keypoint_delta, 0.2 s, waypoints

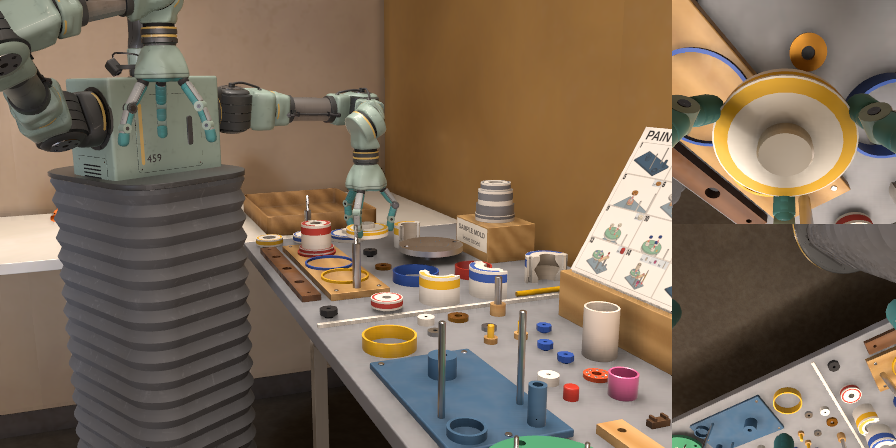R -295 103 1240, 0 100 0, 67 0 74, 142, tips 0 -82 147, 71 41 147, -71 41 147. L 64 361 1637, 0 100 1, 99 0 17, 91, tips 0 55 147, 46 -27 146, -46 -26 147. Base. Camera 473, 0 21 98, 100 2 0

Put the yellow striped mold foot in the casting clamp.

R500500500501500500501499500i500500500 L449526417482500462513499538t500483498i476513496m524513496 B500500500
